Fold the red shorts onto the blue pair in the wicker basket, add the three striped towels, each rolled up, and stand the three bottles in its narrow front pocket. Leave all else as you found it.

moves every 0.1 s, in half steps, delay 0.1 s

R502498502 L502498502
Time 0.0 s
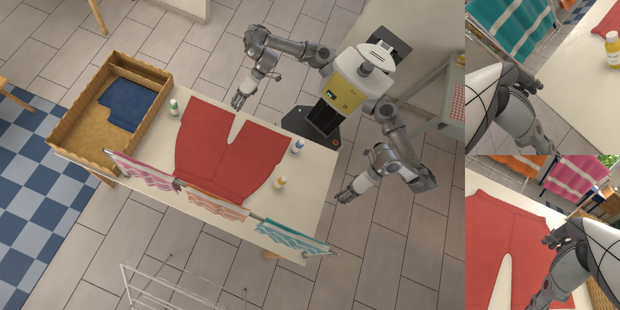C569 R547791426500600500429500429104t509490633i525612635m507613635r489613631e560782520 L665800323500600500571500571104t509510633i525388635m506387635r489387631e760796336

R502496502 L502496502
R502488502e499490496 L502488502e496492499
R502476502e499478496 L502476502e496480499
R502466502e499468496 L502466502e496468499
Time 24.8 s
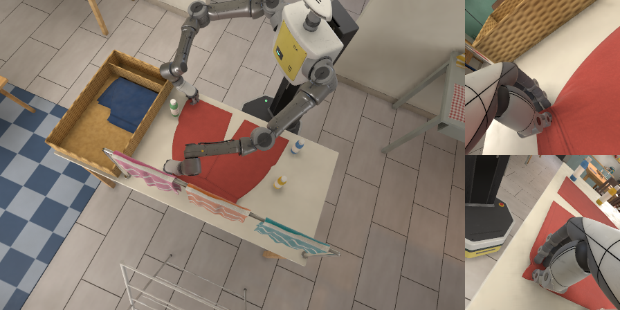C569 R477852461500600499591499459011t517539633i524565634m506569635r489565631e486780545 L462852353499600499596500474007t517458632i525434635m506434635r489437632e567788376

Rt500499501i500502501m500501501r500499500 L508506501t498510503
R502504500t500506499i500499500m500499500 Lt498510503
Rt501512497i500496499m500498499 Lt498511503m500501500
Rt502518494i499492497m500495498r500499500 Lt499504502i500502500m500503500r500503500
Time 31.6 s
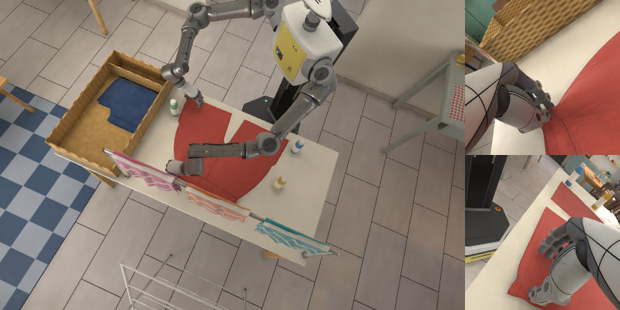C569 R481847456503600498591497460059t512513634i525588635m507588636r489589631e485780543 L466847351500600499596500474000t518452632i528441635m506441635r489447631e572788370

R502506500 Lt503474487
R502510500 Lt503474487
R502508500 Lt503474487
R504504501 Lt503474487
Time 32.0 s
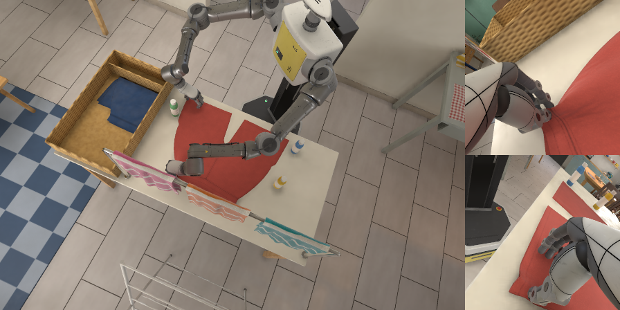C569 R481849456503600498592496461059t512513634i525588635m507588636r489589631e486781543 L466847351500600499596500474000t518452632i528441635m506441635r489447631e572788370

Lt503474487
Lt503474487
Lt503474487
Lt503474487
R502500502 Lt503474487
R502502502 Lt503474487
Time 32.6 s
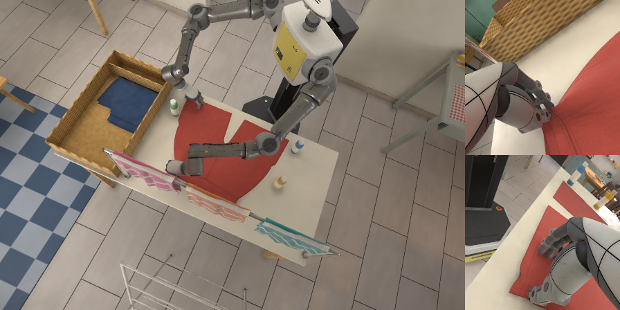C569 R481850456503600498592496461059t512513634i525588635m507588636r489589631e486781543 L466847351500600499596500474000t518452632i528441635m506441635r489447631e572788370

R502504500 Lt503474487
R502506500 Lt503474487
R502506500 Lt503474487
R502504500 Lt503474487
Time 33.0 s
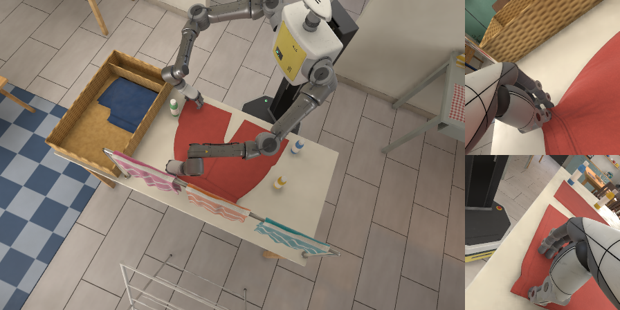C569 R481851456503600498592496461059t512513634i525588635m507588636r489589631e486782542 L466847351500600499596500474000t518452632i528441635m506441635r489447631e572788370

R502504502 Lt503474487
R502506502 Lt503474487
R502506502500500498500t500502500i500498500m500498500r500498500 Lt503474487
Rt500504500r500495500 Lt503474487
Rt501512499i500494500m500496499r500494500 Lt503474487
Rt501519498i500491499m500495499r500495500 Lt503474487
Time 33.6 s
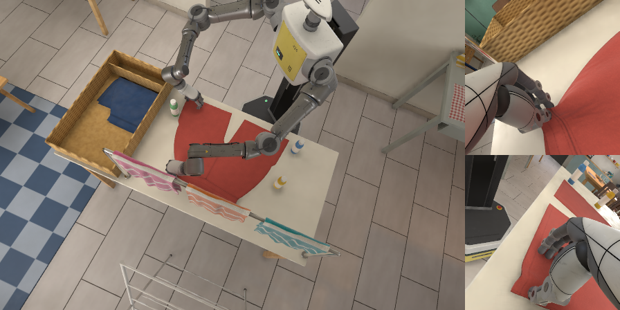C569 R481851456503600499592497460057t513514634i525587635m507587636r489586631e486782542 L466847351500600499596500474000t518452632i528441635m506441635r489447631e572788371

R504504501t502522497i499489499m500494499r500496500 Lt503474487
R504504501t501519496i499489498m500492499r500495500 Lt503474487
Rt500508498i500493499m500493499r500494500 Lt503474487
R501504504t499500501i500496500m500495500r500493500 Lt503474487
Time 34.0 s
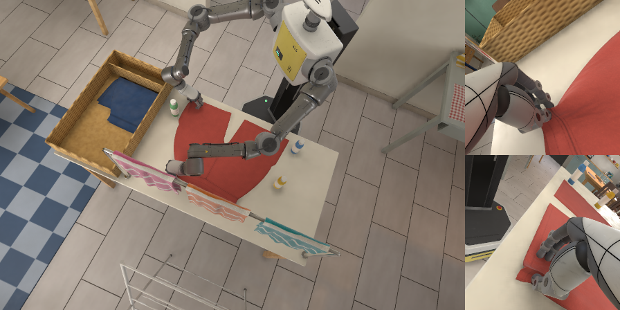C569 R481852456504600498592496461025t516536631i524575634m507580634r489580631e486783542 L466847351500600499596500474000t518452632i528441635m506441635r489447631e572788371

Rt498496502i500499501r500494500 Lt503474487
Rt498495502i500500501 Lt503474487
Rt498495501m500498500r500498500 Lt503474487
Rt498494501i501501500r500501500 Lt503474487
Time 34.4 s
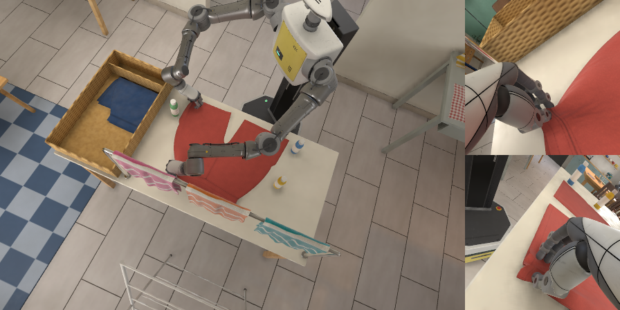C569 R481852456504600498592496461026t516533632i524574635m507577634r489573631e486783542 L466847351500600499596500474000t518452632i528441635m506441635r489447631e572788371

R502506502t498492502i501503501m500501501r500504500 Lt503474487
Rt498491502i501504501m500502501r500506500 Lt503474487
Rt498490502r500505500 Lt503474487
R499506504t498490501i500504500m500502500 Lt503474487
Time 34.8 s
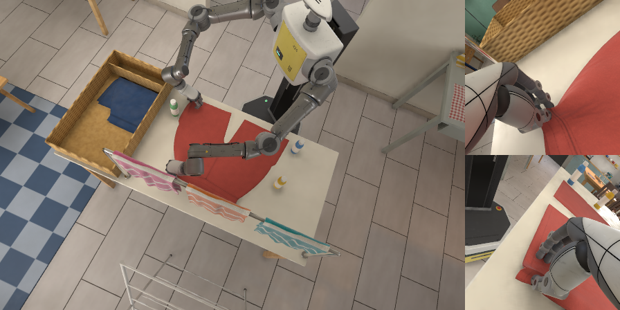C569 R481851456504600498592496461031t515530633i525576636m507578635r489578631e486783542 L466847351500600499596500474000t518452632i528441635m506441635r489447631e572788371

Rt498489501 Lt503474487
Rt498489501i500503500 Lt503474487
R502504502t499495501i500499500m499499500r500498500 Lt503474487
Rt500500501r500496500 Lt503474487
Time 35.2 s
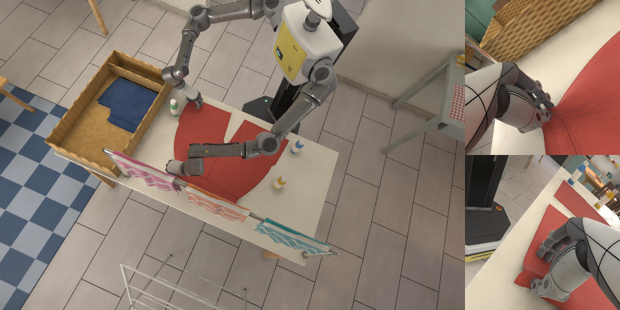C569 R481851456503600499592496461038t514524633i525579635m507579635r489579631e486782542 L466847351500600499596500474000t518452632i528441635m506441635r489447631e572788371

Rt501511499i500494499m500497500r500495500 Lt503474487
R501506504t501519496i499489498m500495499 Lt503474487
Rt502525493i499486497m500493498r500497500 Lt503474487
Rt501520493i499488497m500492498r500496500 Lt503474487
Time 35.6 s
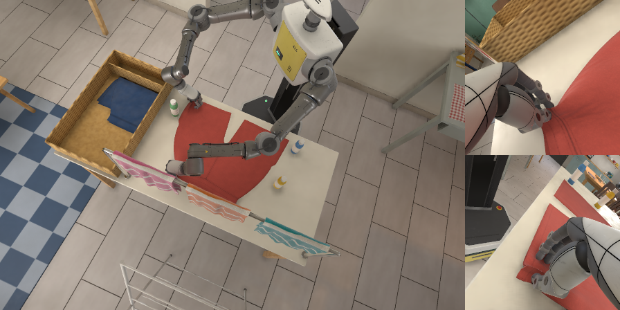C569 R481852456504600498592496461014t517541630i524569634m506574634r489573631e486783542 L466847351500600499596500474000t518452632i528441635m506441635r489447631e572788371

R502502502t500512496i500490498m500493499r500495500 Lt503474487
R502502502t499506498r500496500 Lt503474487
R502504502t499503500i500495499m500497500r500496500 Lt503474487
Rt498500501i500497499r500496500 Lt503474487
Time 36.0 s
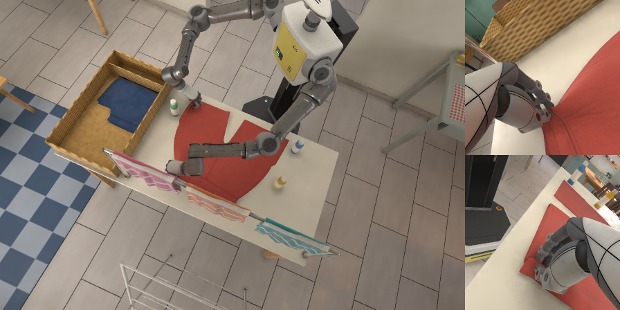C569 R481852456504600498592496461003t518547629i524565633m506568633r489568631e486783542 L466847351500600499596500474000t518452632i528441635m506441635r489447631e572788371

Rt498497502i500499500m500499501 Lt503474487
R502506502t498494503i500500501m500500501 Lt503474487
Rt498494503r500498500 Lt503474487
Rt498495502 Lt503474487
Rt499498501m500499501r500497500 Lt503474487
Rt499503499i500497499m500498500 Lt503474487
Rt500508497i499494498m500496499 Lt503474487
Rt501518493i499489496m500494498r500498499 Lt503474487
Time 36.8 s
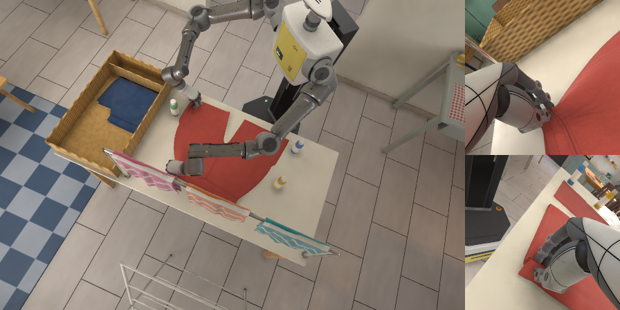C569 R481852456504600498592496461005t518543632i524564634m506566634r489564632e486783542 L466847351500600499596500474000t518452632i528441635m506441635r489447631e572788371

R499506504t502521491i498487496m500493498 Lt503474487
Rt502521490i499487495 Lt503474487
Rt502521490i498486495m500494498r500498500 Lt503474487
Rt502522490m500494498 Lt503474487
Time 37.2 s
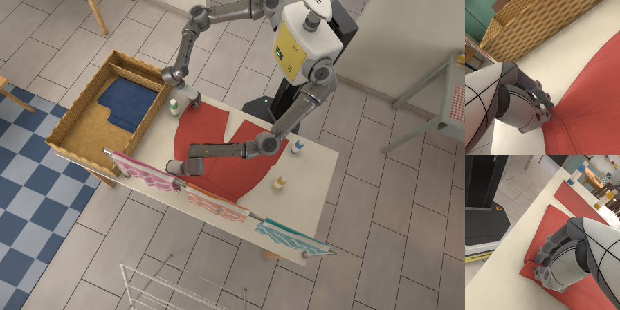C569 R481852456504600498592496461001t518546631i524562634m507563634r489562632e486783542 L466847351500600499596500474000t518452632i528441635m506441635r489447631e572788371

Rt502522490i498486495m499493498r500497500 Lt503474487
Rt502522490i498485495 Lt503474487
Rt502523489i498484494m500493497r500497500 Lt503474487
Rt502523489m500493497 Lt503474487
Rt502523489m500493497 Lt503474487
Rt502523489 Lt503474487
Rt502524489 Lt503474487
Rt502524489 Lt503474487
Rt502524489 Lt503474487
R504504503t502524489i499484494m500493497r500498499 Lt503474487
R506492501t502524488 L504492501t503474487
R510476499t502524488m500492497 L506482501t503474487
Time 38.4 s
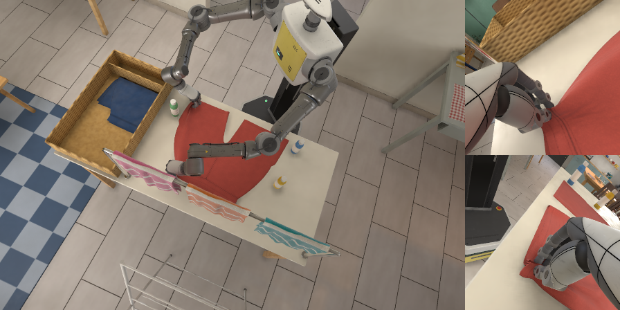C569 R481851456504600498592496461000t518546632i525562635m507562634r489560632e486782542 L466847351500600499596500474000t518452633i528441635m506441635r489447631e572788370

R519452497502500502500t502524488i497483493r500498500 L510474499500500502500t503474487
R525434493t502523489 L512468500t503474487
R527430492502500502500t502523489m499493497r500498500 L515466496502500502500t503474487
R528434490t502523489i497483493m499492497 L515468496t503474487
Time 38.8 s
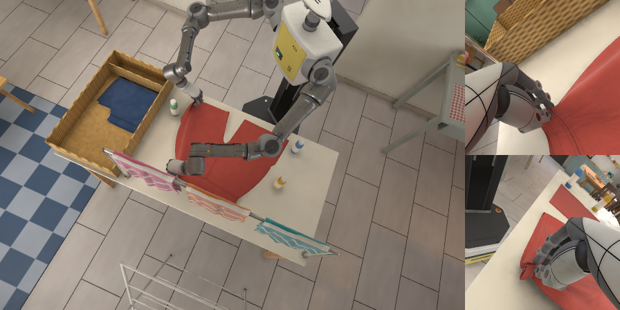C569 R485840455502600499592498461000t518547632i525562635m507561634r489558632e485777544 L467841350499600499596501474000t518452632i528441635m506441635r489447631e576787367

R530440488500500502500t502523489e493468495 L517472494t503474487
R532442488t502524488e493468493 L517472494500500502500t503474487
R534446487t502524488i497482493r500499500e495476491 L519472495502500502500t503474487
R536452485502500500500t502524488e496480485 L521474495t503474487
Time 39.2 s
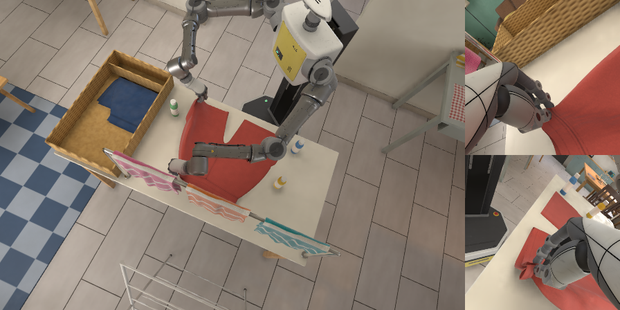C569 R491827452501600499592499461000t518547632i525561635m506560634r489557632e483770544 L470835349497600500596502474000t518452632i528441635m506441635r489447631e581786363

R538458485502500502500t502524488e496480483 L521476495502502502500t503474487
R540462486502500502500t502525488m499492496r500499500 L521476493t503474487
R543464484502502502500t502525488 L523476491502500502500t503474487
R547466482502502502500t503525488 L526476490501500504500t503474487
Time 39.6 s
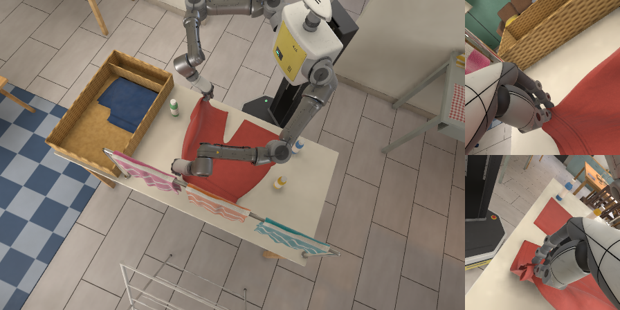C569 R500819448499600501592502460000t518548632i527560635m506560634r489556632e482765541 L475830347496600501596504473000t518452633i528441635m506441635r489447631e586785359

R551468481501500504500t503525488m500492497r500499499 L530478490501502504500t503474487
R553468479501500504500t503525488 L534478489501502504500t503474487
R558470476501500504500t503525487i495482492r500499500 L536478487t503474487
R560472474t503525487m500491496r500499500 L538480485502502502500t503474487
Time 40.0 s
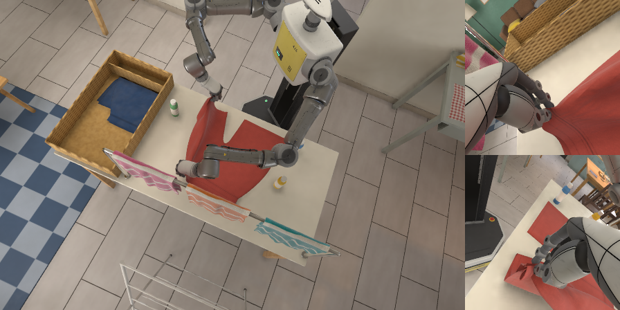C569 R511812443495600503591505460000t518548632i527561635m506560635r489556631e482761534 L481826344493600502596507472000t518452633i528441635m506441635r489447631e594785355

R560474476501502504500t503525487 L539478483501502504500t503474487
R562476477501502504500t503525487e504482456 L538482485501502504500t503474487
R564478477501500504500t503526487e504480458 L538482485501502504500t503474487
R564482475t503526487e507486454 L541486484502502502500t503474487
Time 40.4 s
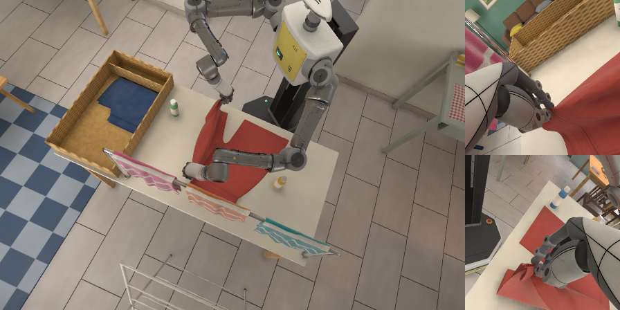C569 R524806437492600504591509459000t518548632i528560635m506559635r489555631e483757525 L489822340490599502595511471000t518452633i528441635m506441635r489447631e603785351

R562486475500500502500t503526487 L540488486502502502500t503474487
R562488477501502504500t503525487 L538490485501500504500t503474487
R562494479501502504500t503525487 L538494485503500505500t503474487
R560500478501500504500t503525487 L538498485503502505500t503474487
